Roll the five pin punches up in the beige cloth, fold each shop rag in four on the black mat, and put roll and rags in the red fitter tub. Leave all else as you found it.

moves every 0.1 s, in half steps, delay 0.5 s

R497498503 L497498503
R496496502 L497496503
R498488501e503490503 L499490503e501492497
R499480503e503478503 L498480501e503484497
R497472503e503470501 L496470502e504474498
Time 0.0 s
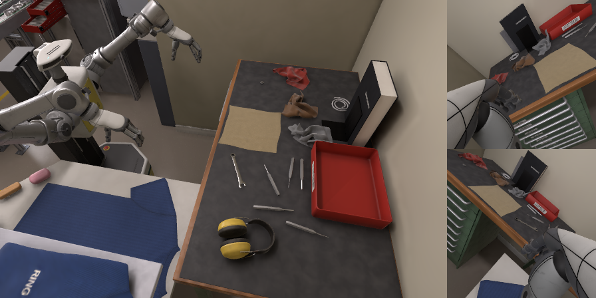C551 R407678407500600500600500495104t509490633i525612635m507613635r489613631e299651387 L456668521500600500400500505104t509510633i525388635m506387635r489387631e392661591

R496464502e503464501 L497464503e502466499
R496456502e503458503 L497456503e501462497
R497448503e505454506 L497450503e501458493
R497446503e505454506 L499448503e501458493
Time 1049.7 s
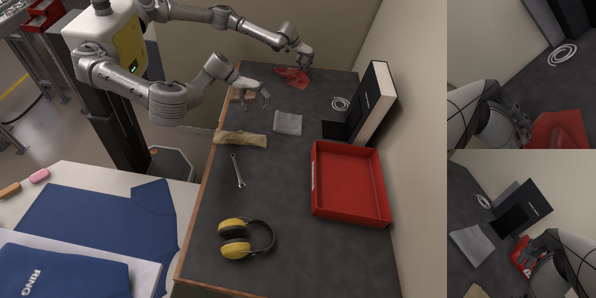C551 R532678449523593473597475497055t513516633i525586636m507586635r489586632e460615383 L608703552509599509402507516012t516465634i527437638m506436636r489435632e496650587

L498500496501516497500t500499500i500501500
L498500496499518498500
L497502497499518498500i499501500
L497502497501516497500t500499500i499501500
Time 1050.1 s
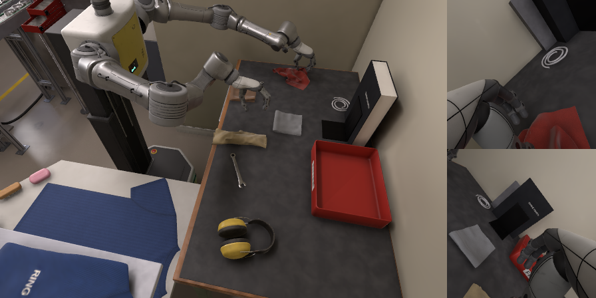C551 R532678449523593473597475497055t513516633i525586636m507586635r489586632e460615383 L608704552511599509404509527040t514478634i526421636m506422635r489422631e496650588

L497502497501514497500
L497500497502514499500
L497500497502510499500
L497498497500506500500
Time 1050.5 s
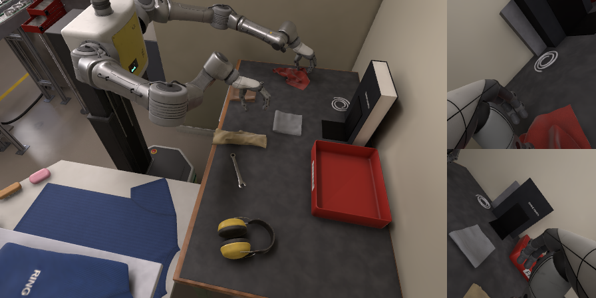C551 R532678449523593473597475497055t513516633i525586636m507586635r489586632e460615383 L609705551514599508409510539039t514477634i526422636m507422635r489422631e495650588

L495498498500504500500
hold
L496498500
hold
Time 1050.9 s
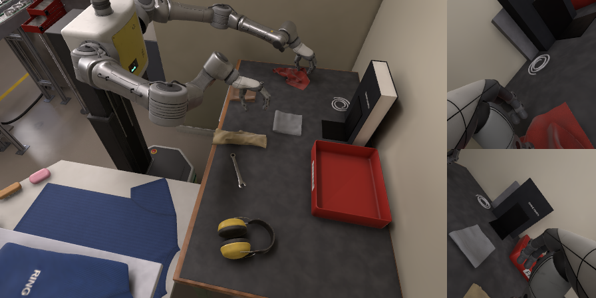C551 R532678449523593473597475497055t513516633i525586636m507586635r489586632e460615383 L609706550516598507413510548038t514476634i525422636m507422635r489422631e496649588

hold
hold
hold
L493498499500496500500t500502500i500498500m500498500r500497500
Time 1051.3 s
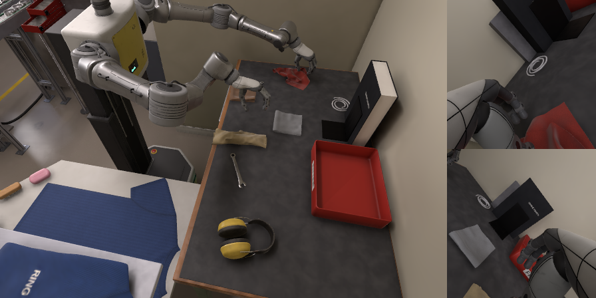C551 R532678449523593473597475497055t513516633i525586636m507586635r489586632e460615383 L609706550516598507414510550038t514476634i525422636m507422635r489422631e496649587

L489498501498492501500
L487496501497486499500i500498500m500498500r500498500
L486496502496482500500
L483496501496476502500
L481498502495472502500
L481498502494470501500
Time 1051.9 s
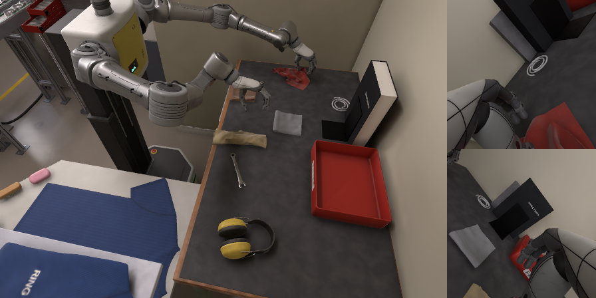C551 R532678449523593473597475497055t513516633i525586636m507586635r489586632e460615383 L609706550516599507413510548039t514477634i525422636m507421635r489420631e495650588

L483498501494468501500e497510499
L483498501495470502500
L486496502496472502500
L486496502496472502500
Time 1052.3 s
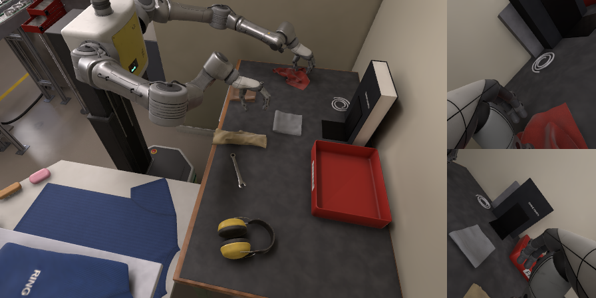C551 R532678449523593473597475497055t513516633i525586636m507586635r489586632e460615383 L606706551513599506406511531042t514478634i525420636m507420635r489419631e493652592

L485498500496474502500
L487500500496476502500
L489500501496478502500
L489500501496482502500
